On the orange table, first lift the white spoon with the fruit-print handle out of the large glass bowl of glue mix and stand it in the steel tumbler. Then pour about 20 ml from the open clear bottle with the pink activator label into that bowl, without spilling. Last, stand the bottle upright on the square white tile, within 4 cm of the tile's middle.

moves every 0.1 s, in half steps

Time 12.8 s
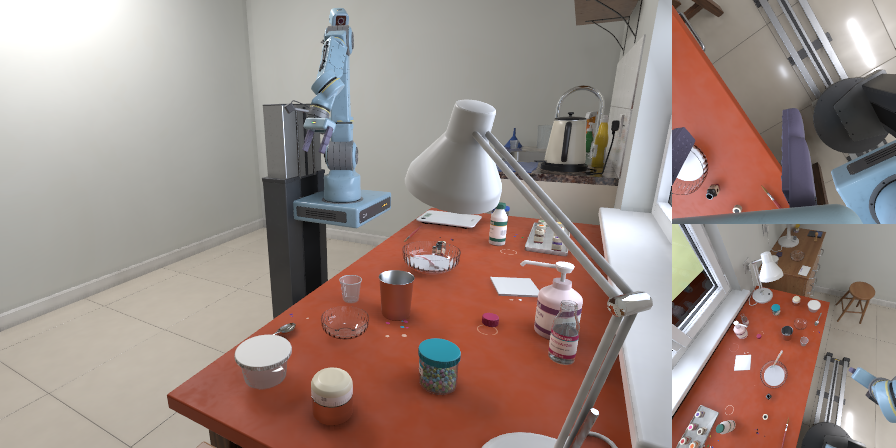C516 R473532556465590472438500578072e502446639

hold
B500498501
B500492502
B500484504
B500475507
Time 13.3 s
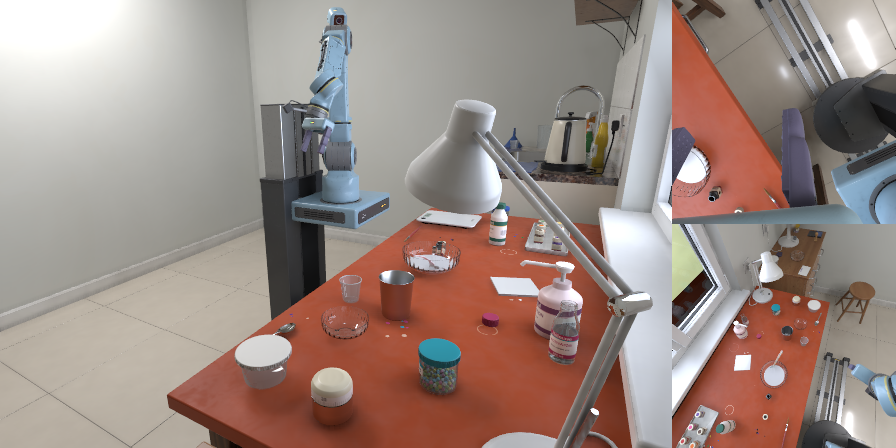C516 R472532552465589472437500578072e501446636

B500468509
B499461511
B499454513
B499448515
B498443516
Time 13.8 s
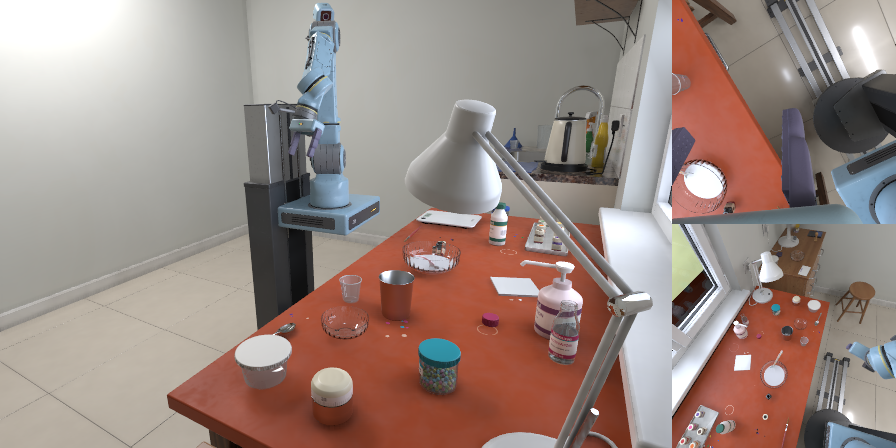C516 R464533531467590470433500575072e490446618

B497439517
B495435519
B494433519
B494432519
B493431520
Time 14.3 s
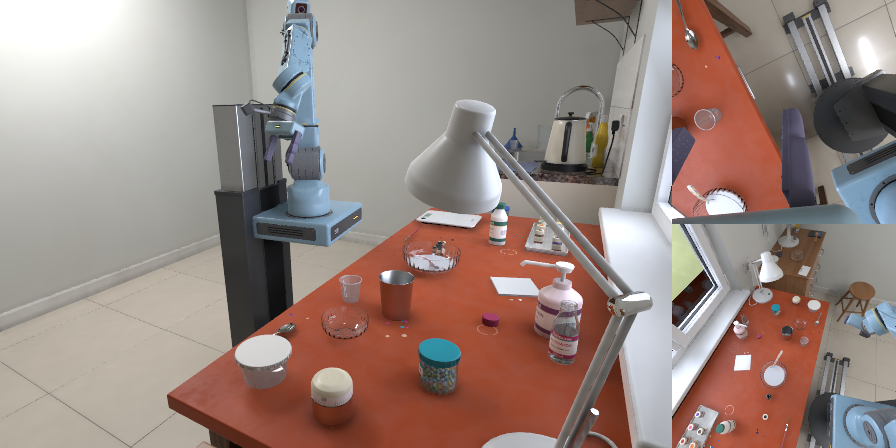C516 R453532502469590468429500570072e472446588

B492431520
B491434519
B490437518
B490441517
B490444516
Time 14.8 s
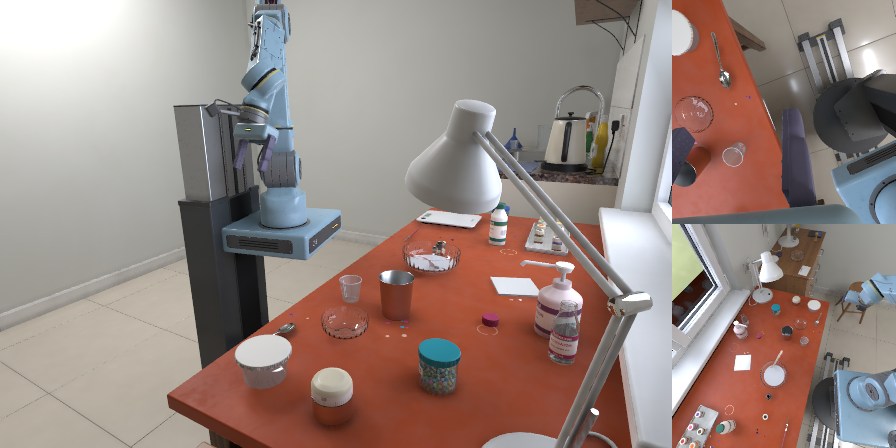C516 R441533468471590466424500565072e454446558

B490449515
B490454513
B491461511
B493468509
B494475507
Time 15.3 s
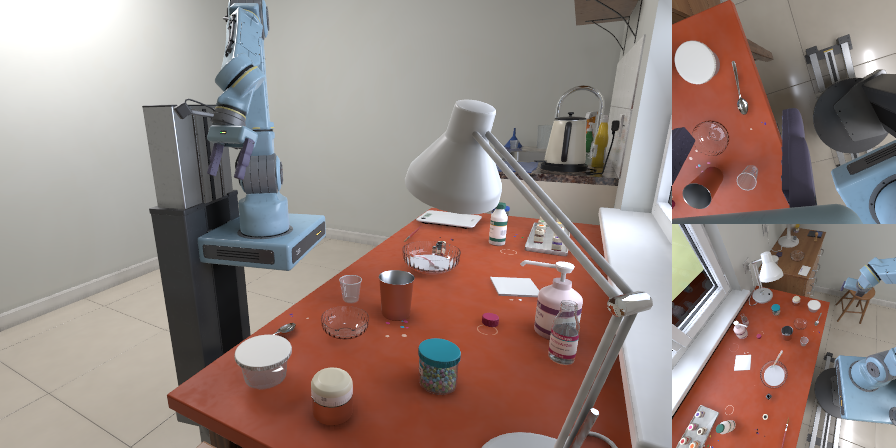C516 R434533451473590465421500561072e442446538

B496482505
B498490503
hold
hold
hold
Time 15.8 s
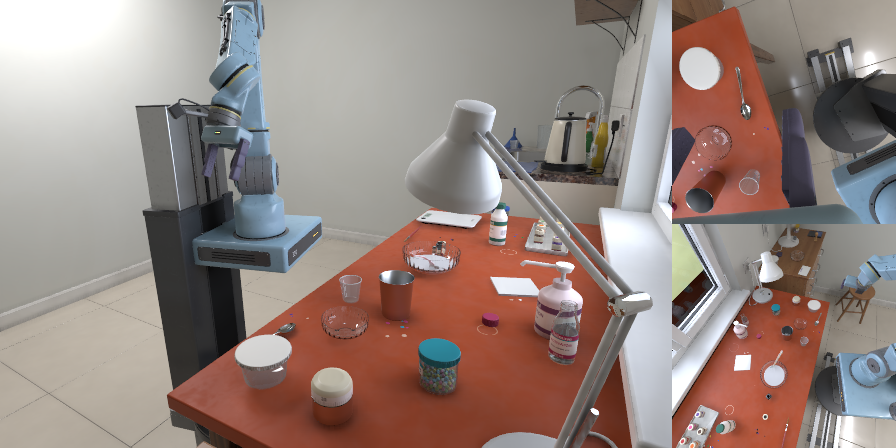C516 R432532447473590465420500561072e440446534

hold
hold
hold
R512504504503508495486
R528506509505520490500
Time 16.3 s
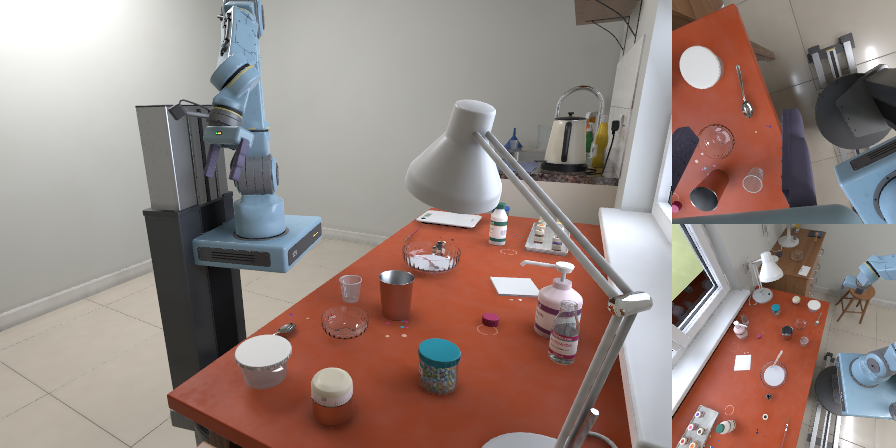C516 R434533447474591467423501564063e440446534

R549512515511532484500
R566516522515544476500
R578518525516552472500
R585520527517556469500
R587520526519556468500
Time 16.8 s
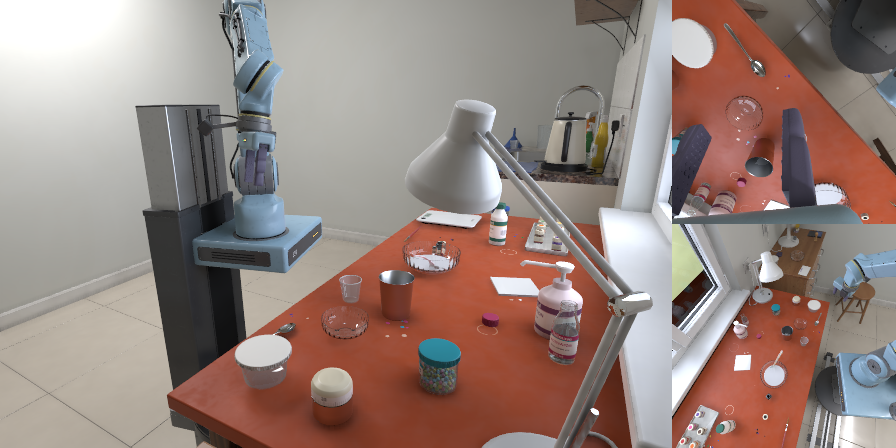C516 R454538453488599489460505591058e442446527

R589520527519558468500
R589518525518558471500
R589518525520558470500
R589520527520558472500
R589522527523560475500
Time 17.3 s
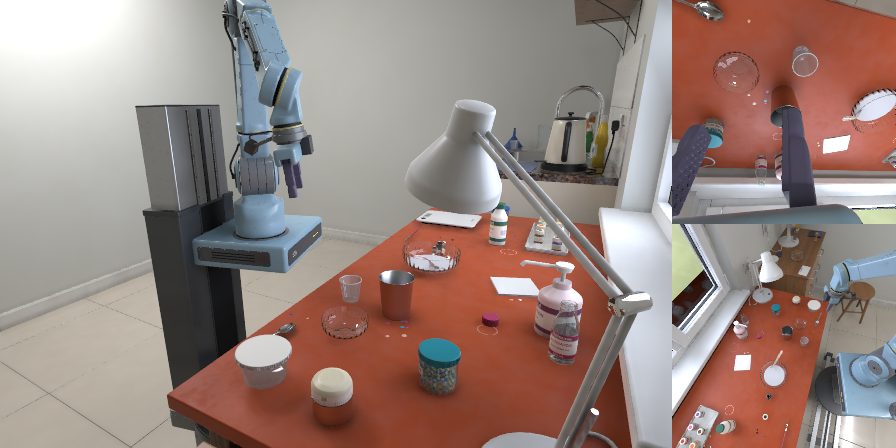C516 R478543460514599507513491599058e445447520

R592522528525560481500
R592526528528560484500
R593528532534562489500
R590528531536560494500
R590530531539558497500
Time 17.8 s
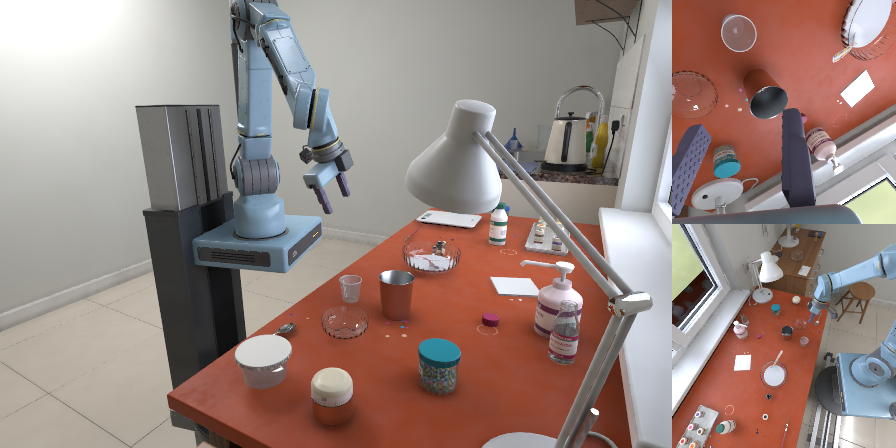C516 R503550468534592522561461569058e452450510

R587532532544556500500
R582534532548552505500e540528442
R580534532549548509500
R574534532551544513500
R572532533553542514500
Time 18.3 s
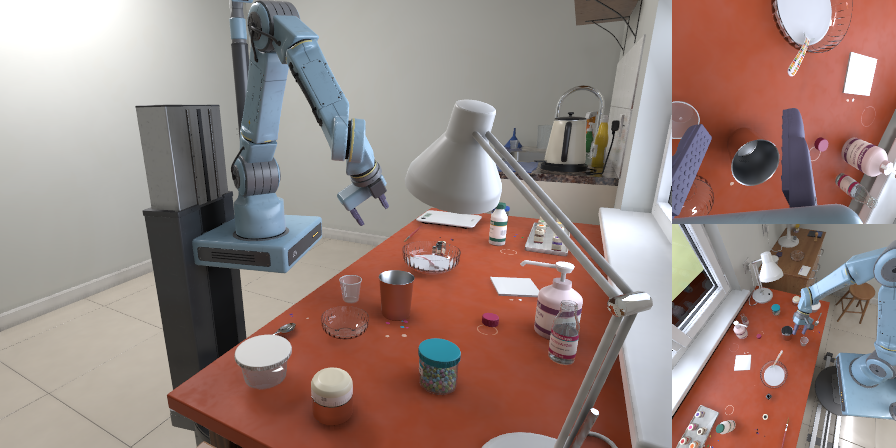C516 R525559477543579544584448512058e464458495

R571532529554540511500
R571532529554540511500
R571532529555538513500
R571530529553538514500
R566530527551536513500
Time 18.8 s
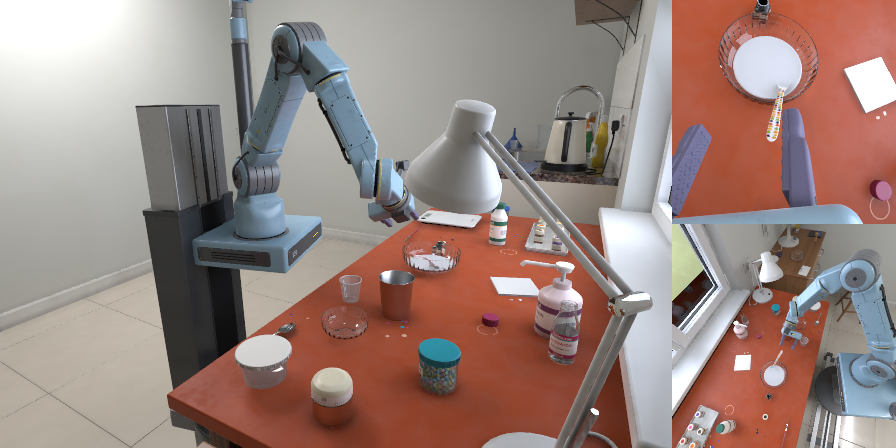C516 R545568485554557561584466457058e478472483

R558526523546534510500
R544518517534526508500
R528512509522516503500
R514504504511506501500
hold
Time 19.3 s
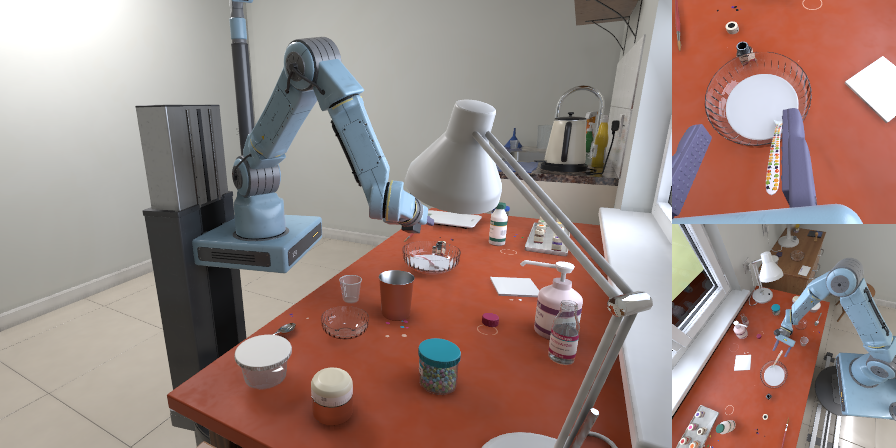C516 R554572488562545564576483437058e485480477

hold
hold
R497520497497502503480
R494542494492506507500
R491564491489508510500
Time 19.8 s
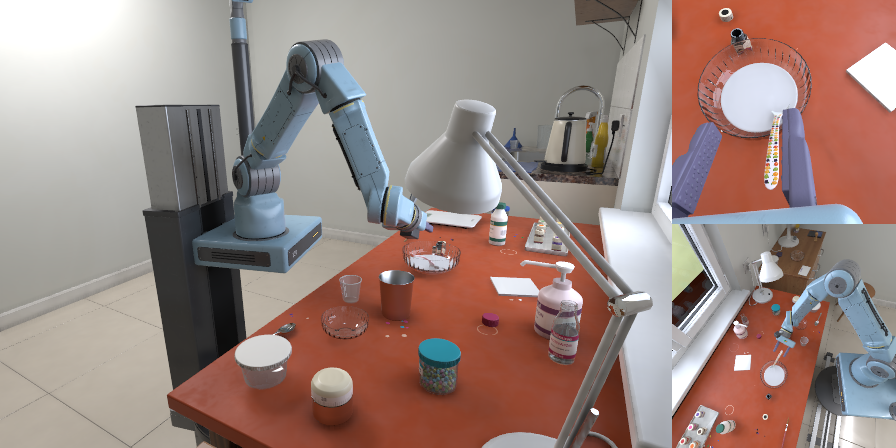C516 R553576487562548561575483437049e487481477

R487576487489508512482
R491574491491506511500
R493560498494504506500
R492544503497502503500
R493530504
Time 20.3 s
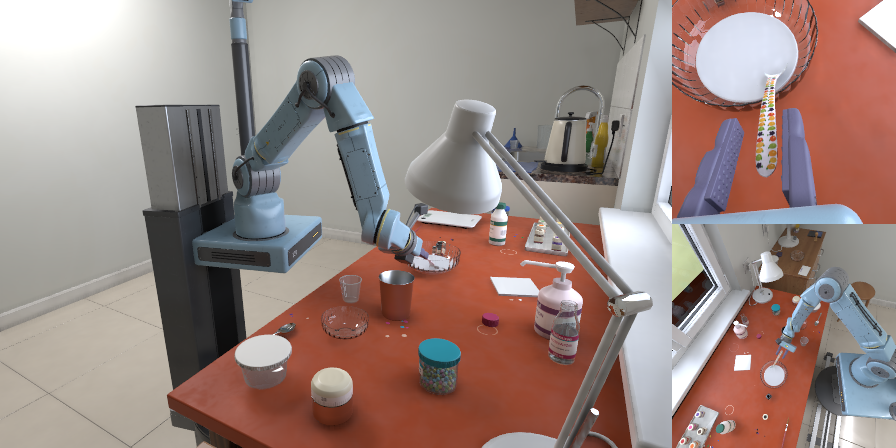C516 R550594486561557555574484434031e492490473

R497516503
R499504503
R500500500
R500500500500500500479
hold
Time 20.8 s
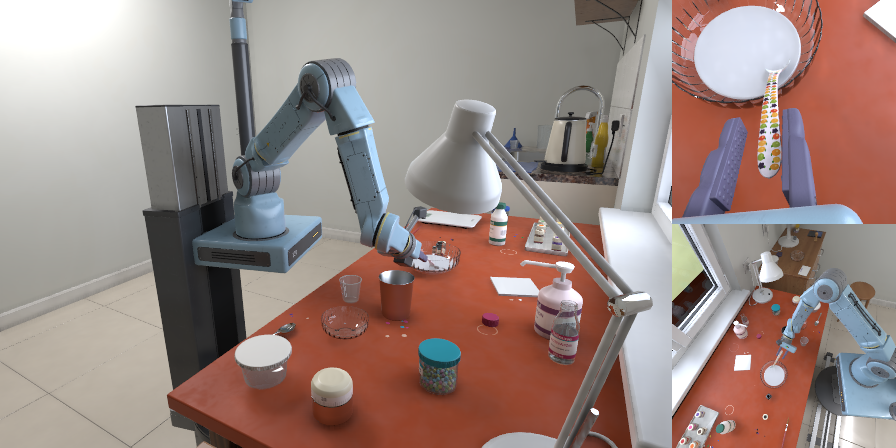C516 R550595486561557555574484434024e493491472

hold
hold
R500500500500500500495
hold
hold
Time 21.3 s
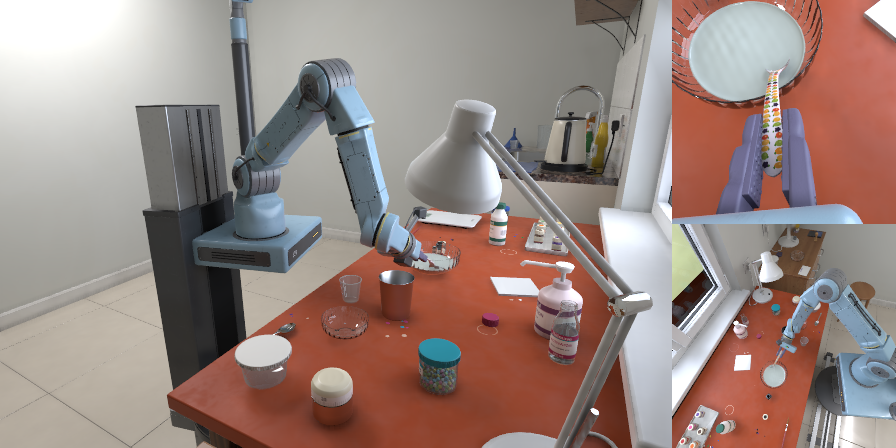C516 R550595486561557555574484434013e493491472

hold
hold
hold
R499482503499504503500e491480509
R497460505497508505500e485458526
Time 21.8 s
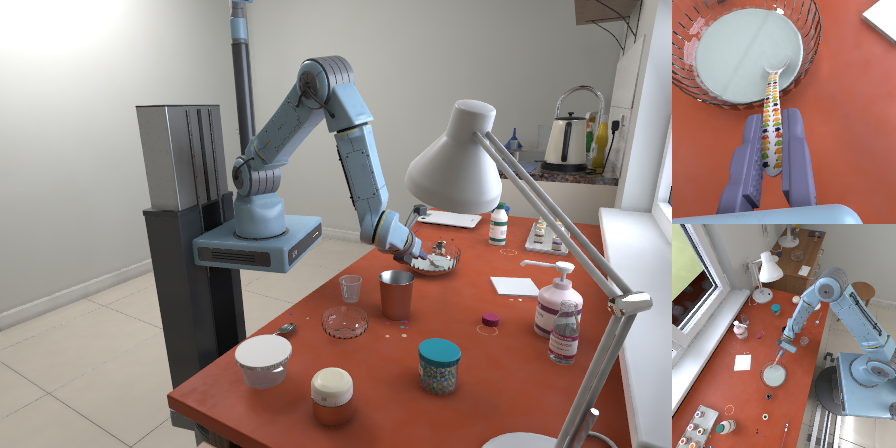C516 R550593487562558553572485433013e492490473

R496436506495512510500e481434551
R494424506494514515500
R487416498493516517500
R479420482493520517500
R468428456492524520500
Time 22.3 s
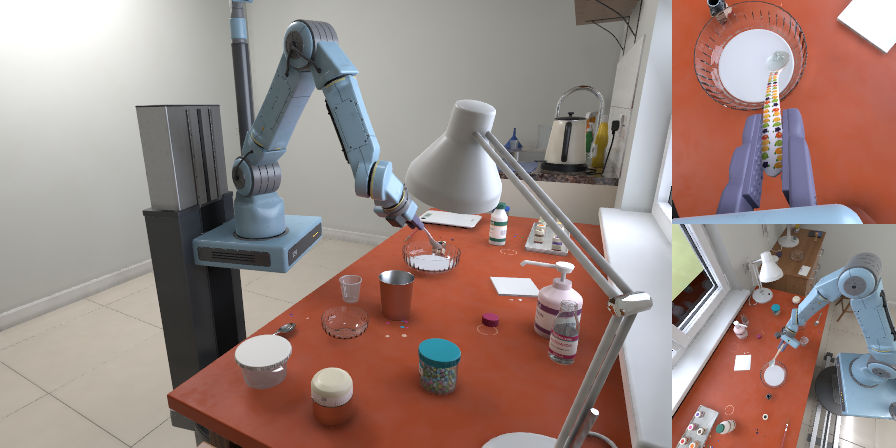C516 R547574486560568541564490424013e484469490

R457440434491526524500
R449450418489526525500
R447456412489526525500
R449462416491526524500
R453462421491524522500
